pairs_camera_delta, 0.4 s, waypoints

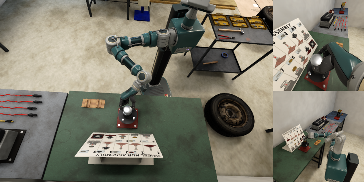R -57 110 799, 0 91 42, -100 4 -9, 29, tips 15 15 125, 16 74 125, 6 45 63, -10 43 56, -22 42 51. Base. Camera 964, 7 -45 -89

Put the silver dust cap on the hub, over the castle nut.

position x=-2 y=+10 z=+20 rotation rx=+0.1 ry=-0.5 rz=+0.2 grip=-15 thumb thumb_x=+2 thumb_y=+18 thumb_z=-3 index index_x=+2 index_y=-18 index_z=-4 middle middle_x=+0 middle_y=+0 middle_z=+0 ring ring_x=+0 ring_y=+0 ring_z=+0 little little_x=+0 little_y=+0 little_z=-1 | base forward=+0 left=+0 turn_left=+0.0
